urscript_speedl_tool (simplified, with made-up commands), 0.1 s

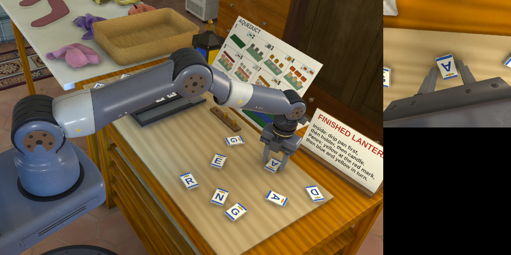R 314 850 877, -1 100 -1, 82 1 -58, 48. Base. Camera 878, 4 64 77, 100 -6 0

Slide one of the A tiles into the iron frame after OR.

speedl(in_tool([0.010, 0.001, 0.010, 0.00, 0.00, 0.00]), a=5)
rq_move(162)
set_base([0.000, 0.000, 0.00])
